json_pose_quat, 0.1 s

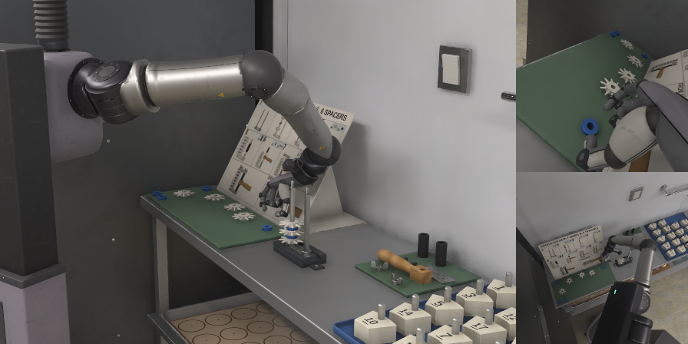R 381 -302 47, -34 13 -93, 33 94 1, 24, tips 13 14 91, 13 65 91, 5 37 62, -8 34 55. Base. Camera -977 -1277 593, 78 58 -26, 60 -80 0
{"arm": {"position": [0.381, -0.302, 0.047], "rotation": [0.180, -0.166, -0.969, -0.035], "gripper": 0.024, "thumb": [0.013, 0.014, 0.091], "index": [0.013, 0.065, 0.091], "middle": [0.005, 0.037, 0.062], "ring": [-0.008, 0.034, 0.055]}, "base": [0.000, 0.000, 0.000]}

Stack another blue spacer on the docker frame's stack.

{"arm": {"position": [0.386, -0.289, 0.028], "rotation": [0.184, -0.209, -0.959, -0.045], "gripper": 0.025, "index": [0.014, 0.065, 0.091]}}
